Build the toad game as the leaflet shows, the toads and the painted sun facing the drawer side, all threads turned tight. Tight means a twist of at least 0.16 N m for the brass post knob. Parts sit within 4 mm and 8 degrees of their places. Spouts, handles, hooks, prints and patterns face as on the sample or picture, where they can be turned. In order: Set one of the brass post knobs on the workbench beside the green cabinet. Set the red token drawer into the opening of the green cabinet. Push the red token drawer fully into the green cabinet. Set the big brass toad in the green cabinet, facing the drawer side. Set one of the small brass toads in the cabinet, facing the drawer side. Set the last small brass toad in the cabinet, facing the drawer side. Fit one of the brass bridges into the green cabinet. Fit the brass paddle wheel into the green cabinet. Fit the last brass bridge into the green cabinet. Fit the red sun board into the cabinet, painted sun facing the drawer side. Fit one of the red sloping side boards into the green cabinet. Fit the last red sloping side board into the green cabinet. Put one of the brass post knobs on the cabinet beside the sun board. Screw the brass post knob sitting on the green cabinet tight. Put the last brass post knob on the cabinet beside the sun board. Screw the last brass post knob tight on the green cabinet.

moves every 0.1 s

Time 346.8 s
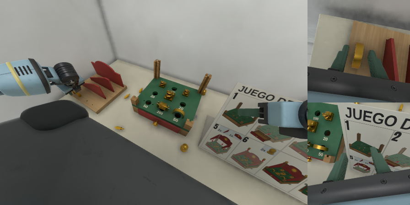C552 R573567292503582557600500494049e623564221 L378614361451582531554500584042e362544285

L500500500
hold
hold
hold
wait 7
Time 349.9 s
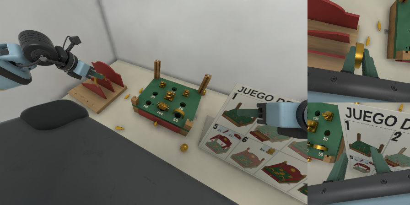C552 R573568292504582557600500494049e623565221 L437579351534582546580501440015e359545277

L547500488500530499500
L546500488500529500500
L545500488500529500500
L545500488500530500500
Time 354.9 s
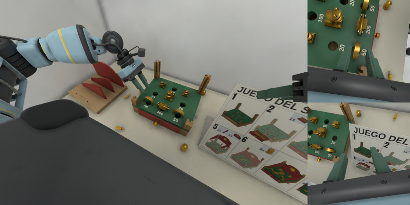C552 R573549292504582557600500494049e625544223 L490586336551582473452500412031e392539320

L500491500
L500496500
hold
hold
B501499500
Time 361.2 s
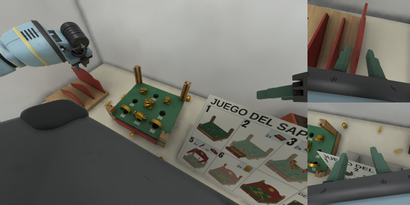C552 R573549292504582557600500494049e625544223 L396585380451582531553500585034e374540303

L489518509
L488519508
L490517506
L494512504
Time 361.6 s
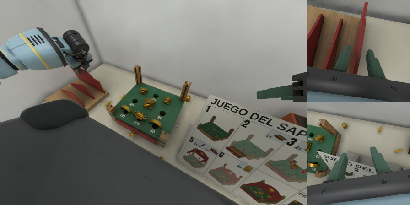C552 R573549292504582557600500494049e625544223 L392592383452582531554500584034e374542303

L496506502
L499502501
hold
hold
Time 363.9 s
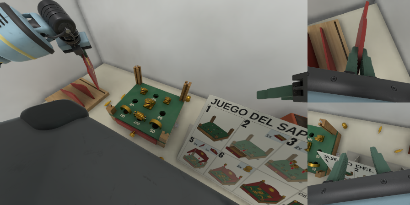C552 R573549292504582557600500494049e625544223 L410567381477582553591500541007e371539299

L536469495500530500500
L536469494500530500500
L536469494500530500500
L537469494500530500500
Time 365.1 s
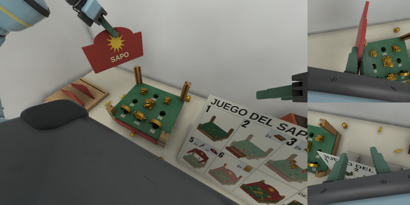C552 R573549292504582557600500494049e625544223 L463541370546582533558500419007e381531310

L546499487500530500500
L545499487500530500500e525491518
L545499486500531499500
L545499486501530499500
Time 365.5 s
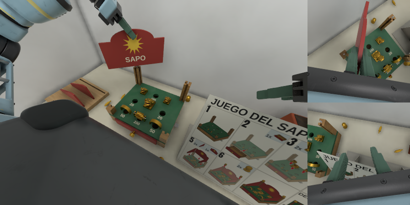C552 R573549292504582557600500494049e625544223 L483541364557582509516499401007e392528318

L544500487501530500500
L544500487500530500500
L543500487500529500500
L538502487500526500500
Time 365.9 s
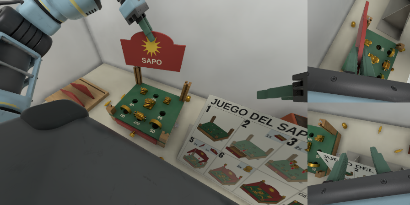C552 R573549292504582557600500494049e625544223 L502541358555582483472500404007e410527327

L532505489500522499500
L521510493500515499500
L512513497501509500500
L504511499
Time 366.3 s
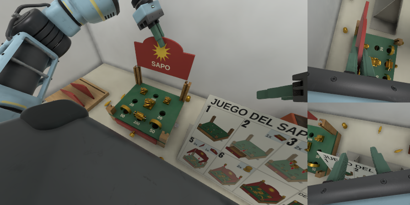C552 R573549292504582557600500494049e625544223 L510546356551582473453500412007e422528330

L501508500500501500500
hold
hold
hold
L499500500
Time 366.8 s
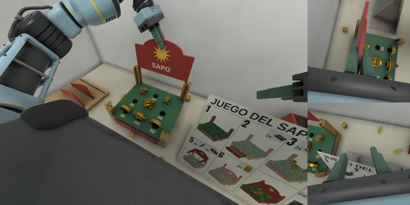C552 R573549292504582557600500494049e625544223 L510547356551582473452500412007e422529331

L499502501500500501500
L499504502
L500505501
L500506500
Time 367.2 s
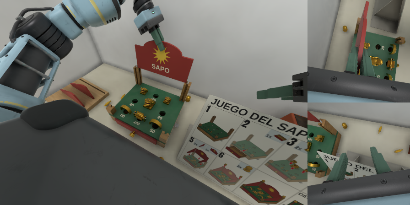C552 R573549292504582557600500494049e625544223 L510549356550582472452500412007e422530331

L500505500
L499505500e498499500
L499505500
L500504500
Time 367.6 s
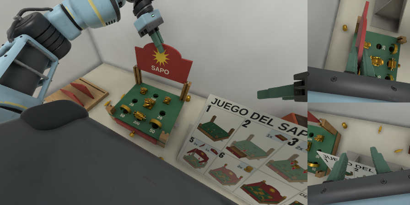C552 R573548292504582557600500494049e625544223 L509551356550582473452500412007e421529330

L500502500
hold
hold
hold
L500505499
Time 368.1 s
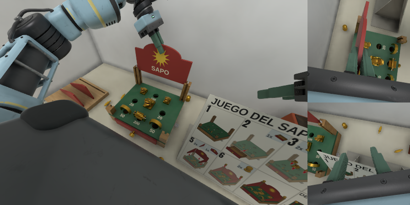C552 R573548292504582557600500494049e625543223 L509552356550582473452500412007e421530331

L500512499
L500518500
L500521500
L500524500
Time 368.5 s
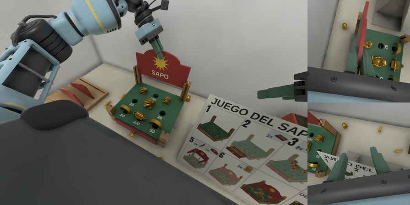C552 R573548292504582557600500494049e625543223 L510559356550582473452500412007e420533331

L499524500
L499524500
L500524500
L500522500
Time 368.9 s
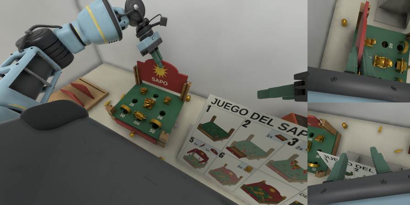C552 R573548292504582557600500494049e625543223 L510570356550582473452500412007e418538331

L500520500
L500516500
L499512500e498502499
L499507500
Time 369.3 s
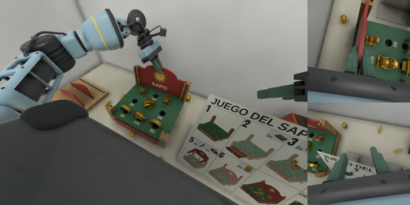C552 R573548292504582557600500494049e625544223 L510577356550582473452500412007e417541331

L500504500
hold
hold
L500500500
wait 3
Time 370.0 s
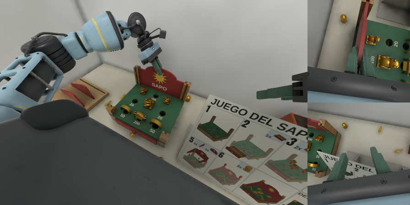C552 R573549292504582557600500494049e625544223 L510578356550582472452500412007e417542331

L500500500500500500516
hold
hold
hold
hold
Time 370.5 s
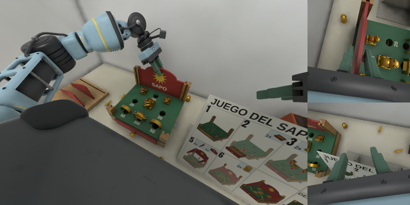C552 R573549292504582557600500494049e625544223 L510579356550582472452500412023e417542331

L499497501
L497494501
L494487502
L491480504500500500511
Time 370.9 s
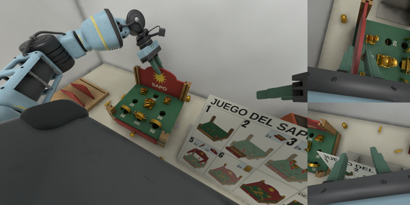C552 R573549292504582557600500494049e625544223 L508576357550582472452500412023e417541330

L484478504501500501500
L476482503502500503500
L464489502502501505500
L454495501503501506500
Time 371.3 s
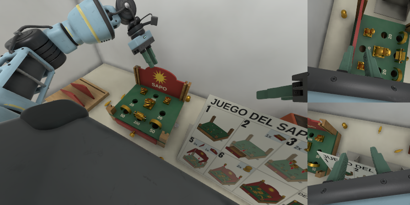C552 R573549292504582557600500494049e625544223 L498568358547585474452500412023e411537329

L448499501504501507500
L446500500504501507500
L446501500504501507500e469495484
L446501500504502508500
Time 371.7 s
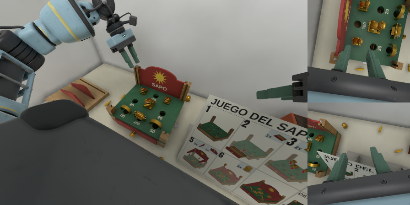C552 R573549292503582557600500494049e625544223 L475568358538590479451500413034e397536322

L446500500504502508500
L445501500504501508500
L446502500504501508500
L446503500504501507500
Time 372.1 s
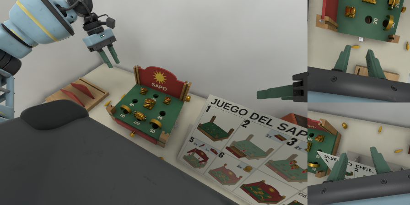C552 R573549292504582557600500494049e625544223 L451568359527595484449500414034e385536314

L448508500504501507500
L448513500504501508500
L449517500504501508500
L450520500504501508500
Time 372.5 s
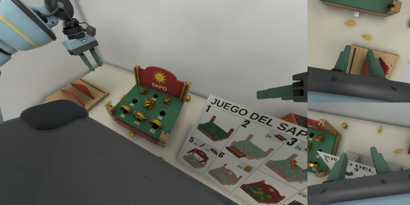C552 R573549292504582557600500494049e625544223 L428573359516598490448500415034e375539304

L451522500504501508500
L451522501504501507500
L453522501504501507500
L457522500504501506500
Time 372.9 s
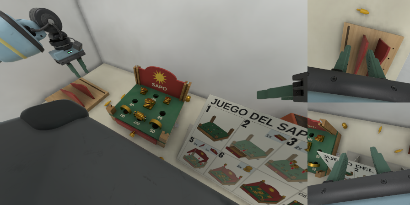C552 R573549292504582557600500494049e625544223 L407583359505600496446499416034e367541295

L467521500504501505500
L478519500503500504500
L489515501501500502500
L496510501
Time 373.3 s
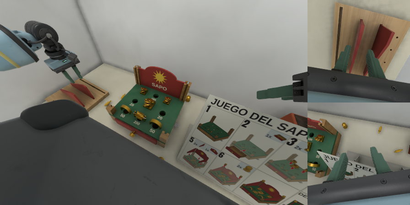C552 R573549292504582557600500494049e625544223 L396591359500600500446500416034e364541289

hold
L500501500
hold
hold
L501505500
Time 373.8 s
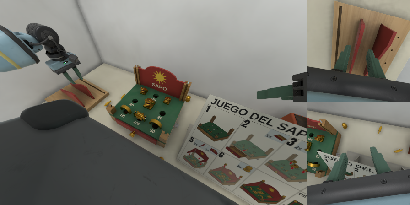C552 R573549292504582557600500494049e625544223 L396592359500600500446500416034e364541289

L501510500
L501518501500499500500
L501523501
L500524500
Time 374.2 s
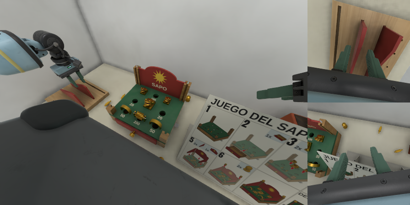C552 R573549292504582557600500494049e625544223 L396599359500600500447500415034e364541290

L500521500
L500515500
L500508500
hold
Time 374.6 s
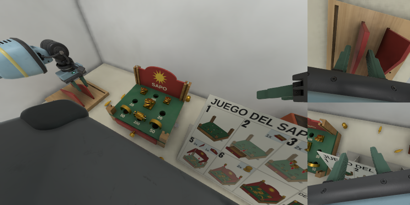C552 R573549292504582557600500494049e625544223 L396606359500600500447500415034e365542290

hold
L500500500500500500466
hold
hold
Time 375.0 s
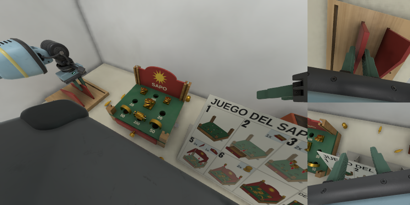C552 R573549292504582557600500494049e625544223 L396606359500600500447500415009e365542290

hold
hold
hold
L500496500
L500492500
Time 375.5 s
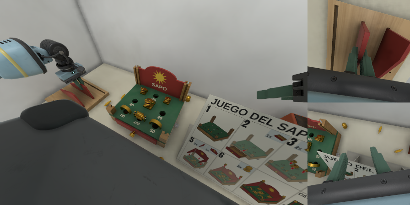C552 R573549292504582557600500494049e625544223 L396605359500600500447500415007e365542290

L501485500
L503480499500499500500
L511478498500496500500
L520478496500493500500
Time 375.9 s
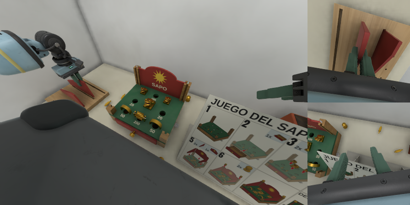C552 R573549292504582557600500494049e625544223 L400597358500600500450500413007e365541290

L533480493500489500500
L542483490500486500500
L548484489500484500500
L549484489500483500500
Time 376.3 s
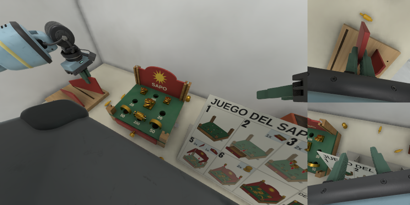C552 R573549292504582557600500494049e625544223 L418589354500600500470500405007e368541295

L550484489500482500500
L550484488500482500500
L550484488500483500500
L550484489500483500500e525496528
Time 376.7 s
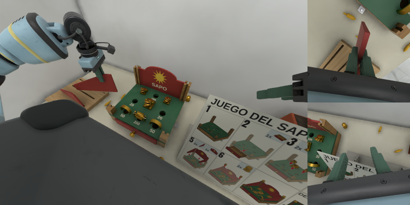C552 R573549292504582557600500494049e625544223 L437583350499600500493500400007e376541306

L550485489500482500500e528493528
L550484488500482500500
L550484488500483500500
L550484489500483499500
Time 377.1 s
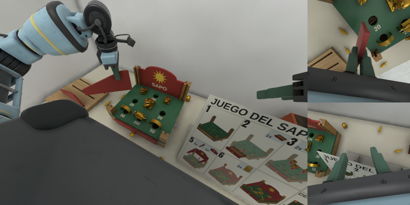C552 R573548292504582557600500494049e625544223 L462575344499600500522500402007e389539318

L550485489500482499500
L550485488500482500500e542490522
L550484488500482500500e544485519
L550484489500482500500e545485516
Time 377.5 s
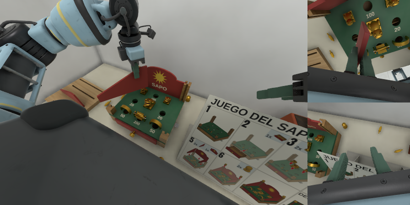C552 R573549292504582557600500494049e625544223 L483569339500600500547500412007e408534327

L550484489500483500500e546480512
L550484489500483500500e545476508
L549484488501483500500
L549484488501482500500
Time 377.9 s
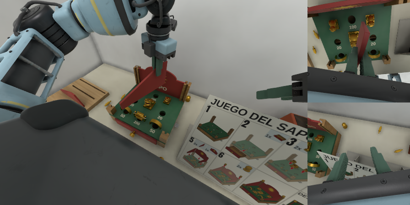C552 R573549292504582557600500494049e625544223 L505562334499600500568501427007e428526331

L550484488500482499500e548481498
L549485489500483499500e546475493
L545488490500485500500e542480491
L539492491500487500500
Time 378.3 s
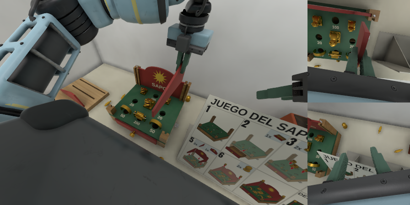C551 R573549292504582557600500494049e625544223 L526556329499600500584501446007e449517329

L527502494500490500500
L516508497501494499500
L507510499
L502507499
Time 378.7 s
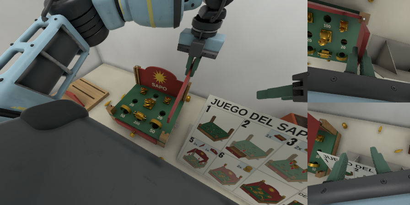C552 R573549292504582557600500494049e625544223 L532559328500600501588500453007e456517327

hold
L499501500
L500501500499500500500
L500500500
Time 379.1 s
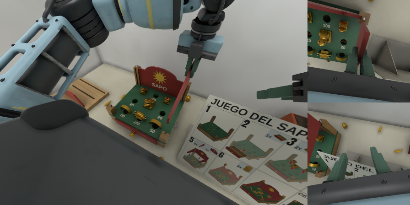C552 R573549292504582557600500494049e625544223 L532560328500600500588500453007e456518328

hold
hold
hold
L499501499
L499502498
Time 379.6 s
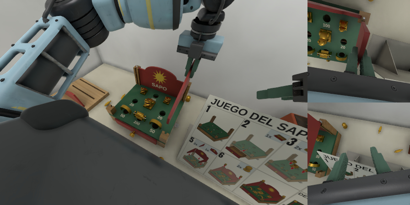C552 R573549292504582557600500494049e625544223 L532560327500600500588500452007e456518328

L499503498
L500504499
L500505500
L500505500
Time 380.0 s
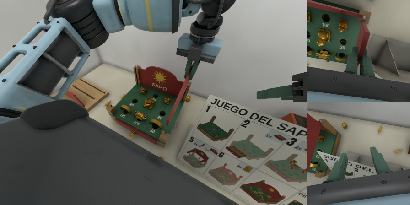C552 R573549292504582557600500494049e625544223 L532562327500600500588500452007e456518328

L500505500
L500506500
L500505500
hold
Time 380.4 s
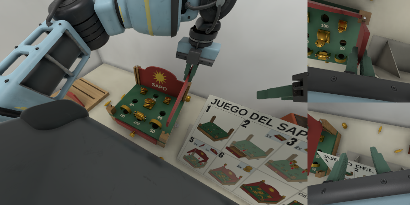C552 R573549292504582557600500494049e625544223 L532564327500600500588500452007e456520328

hold
L500504500
L500509500
L500515501
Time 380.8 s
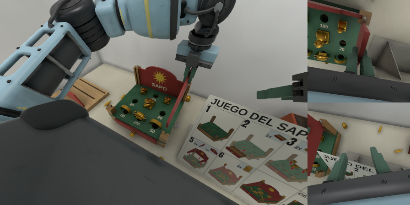C552 R573549292504582557600500494049e625544223 L532567327500600500588500452007e456521329

L501519501
L501521501
L500521501
L500520501
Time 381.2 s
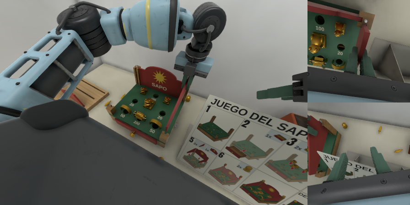C552 R573549292504582557600500494049e625544223 L532575327500600500588500452007e455525330

L500517501
L500514500
L500510500
L500506500500500501500
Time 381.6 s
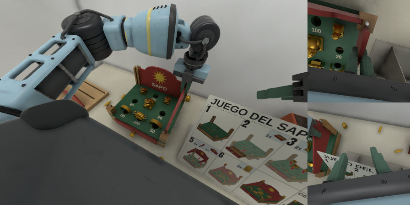C552 R573549292504582557600500494049e625544223 L532581328500600500588500452007e455528330

L500503500
L500502500
hold
hold
hold
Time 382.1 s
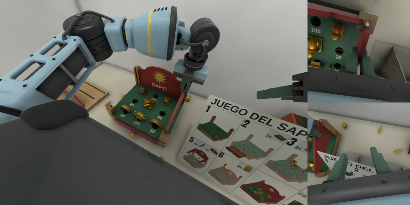C552 R573549292504582557600500494049e625544223 L532582328499600500588500452007e456529330

L500504500
L499508500
L499513500
L500514500
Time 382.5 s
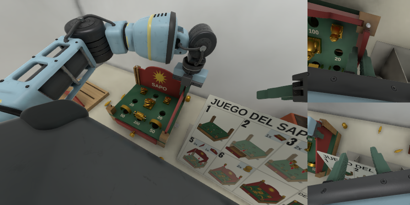C552 R573549292504582557600500494049e625544223 L532586328500600500588500452007e455531331

L500513499
L500510499
L500507500
L500504500
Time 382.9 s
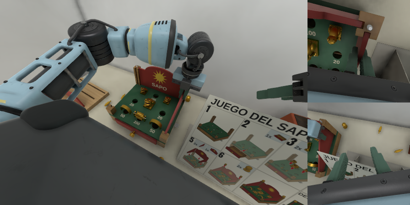C552 R573549292504582557600500494049e625544223 L532590327499600500588500452007e456533331

hold
L499502500
hold
hold
L500500500
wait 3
L500500500500500500516
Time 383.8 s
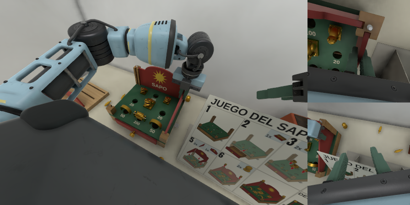C552 R573549292504582557600500494049e625544223 L532590327499600500588500452008e456533331

hold
hold
hold
L500499500
L500496500
